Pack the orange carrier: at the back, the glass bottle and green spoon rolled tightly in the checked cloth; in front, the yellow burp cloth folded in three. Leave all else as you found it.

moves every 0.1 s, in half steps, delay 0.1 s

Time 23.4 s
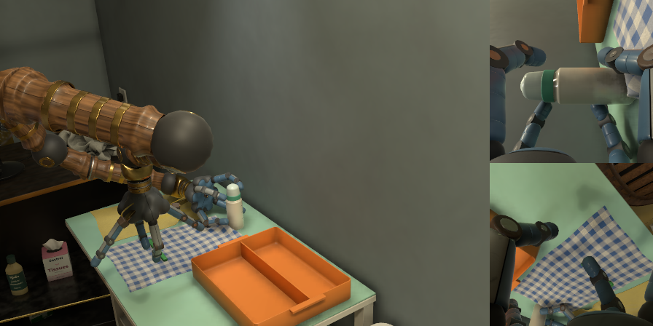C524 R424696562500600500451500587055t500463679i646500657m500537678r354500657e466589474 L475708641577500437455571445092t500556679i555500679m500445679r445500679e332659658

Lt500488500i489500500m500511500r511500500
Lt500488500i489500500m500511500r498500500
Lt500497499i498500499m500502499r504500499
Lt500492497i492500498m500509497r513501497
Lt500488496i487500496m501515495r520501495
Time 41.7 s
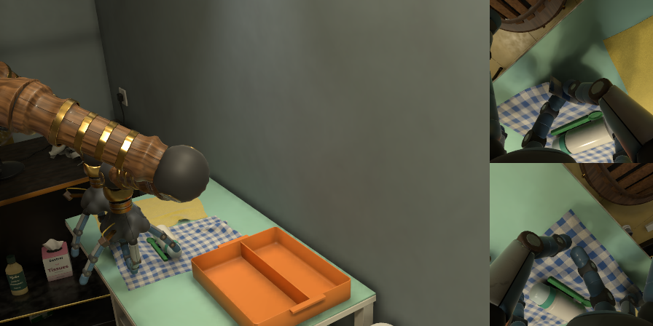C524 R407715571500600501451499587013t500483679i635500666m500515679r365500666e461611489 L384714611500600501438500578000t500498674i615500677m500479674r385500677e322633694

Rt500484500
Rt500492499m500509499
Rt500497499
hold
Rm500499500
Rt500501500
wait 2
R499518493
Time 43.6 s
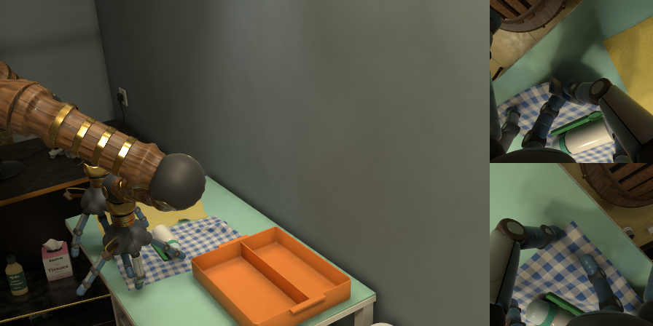C524 R408724570499600501451499587042t500470679i646500657m500532679r354500658e459614488 L384714611500600500438500578000t500498674i615500677m500479674r385500677e322633694

R498502499t500504500m500501500
R495502504t500504500
R494502506t500505500m500501500
R493504508
R494502506t500505500
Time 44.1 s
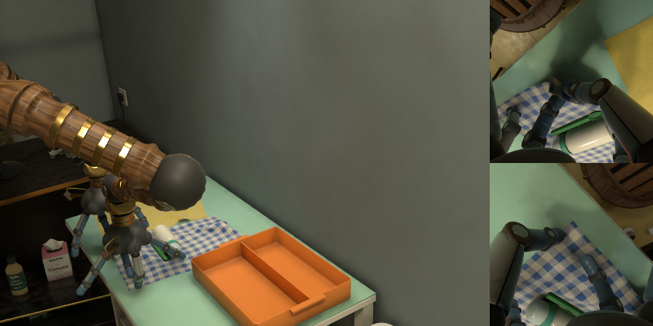C524 R408724570500600500451500587038t500475679i646500657m500533679r354500658e459615489 L384714611500600501438500578000t500498674i615500677m500479674r385500677e323633694

R493504508t500507499
R494504506t500506499
R494504506t500507499
R494504506t500506499
R494502506t500505500
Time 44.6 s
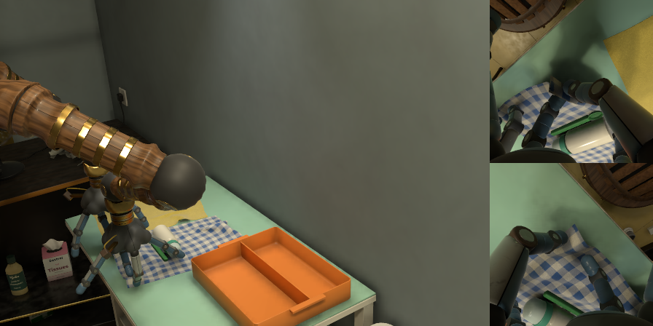C524 R407724572500600500451500587033t500481679i646500657m500534679r354500658e459616491 L384714611500600501438500578000t500498674i615500677m500479674r385500677e323633694

R494504506t500506499
Rt500506499
Rt500507499
Rt500506500
Rt500506499
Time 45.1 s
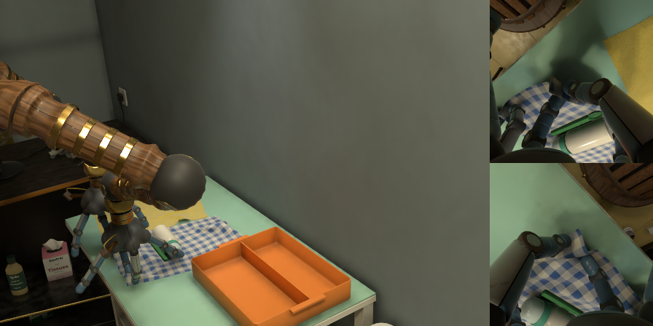C524 R406724573500600500451500587027t500487679i646500657m500534679r354500658e459616491 L384714611500600501438500578000t500498674i615500677m500479674r385500677e323633694

Rt500507499
Rt500508499
Rt500506501
Rt500508498m500494498
Rt500515490i496500503m500481492r504500504
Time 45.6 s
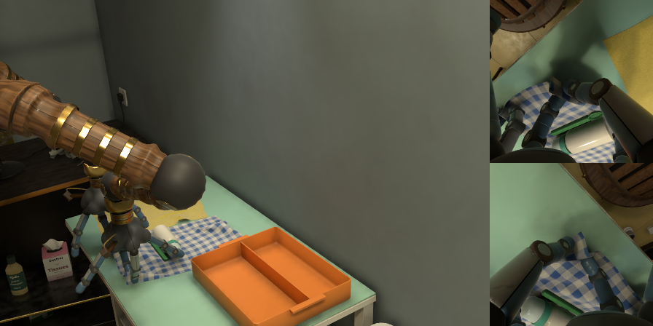C524 R407723572500600500451500587020t500494681i646500657m500534679r354500658e459616491 L384714611500600501438500578000t500498674i615500677m500479674r385500677e323633694

Rt500523482i493500506m500470484r507500506
Rt500518485i492500506m500473485r508500506
Rt500515488i492500506r508500506
Ri492500506r508500506
Ri492500505r508500505
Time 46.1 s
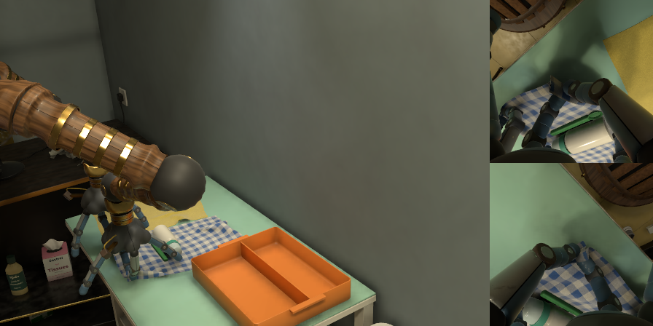C524 R406724573500600500451499587000t500504675i637500665m500522674r363500665e459616491 L384714611500600500438500578000t500498674i615500677m500479674r385500677e322633694

Ri492500505r508500505
Ri492500505r508500505
Ri492500505r508500505
Ri491500505r509500505
Rr506500503
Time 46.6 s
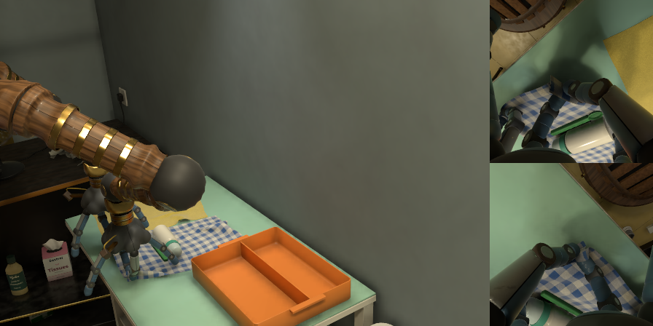C524 R406724573500600501451499587000t500503675i625500673m500522674r375500673e459616491 L384714611500600500438500578000t500498674i615500677m500479674r385500677e322633694

Ri495500502
R498498499i496500501r503500501
R498488499i497500501r503500501
R498476499r503500501
R498458499
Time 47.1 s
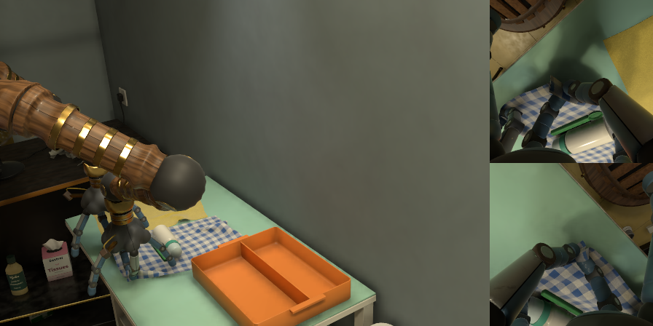C524 R406723573500600501451499587000t500503675i616500677m500522674r383500677e459616491 L384714611500600500438500578000t500498674i615500677m500479674r385500677e323633694

R498446499
R500462500
R498486499
hold
hold
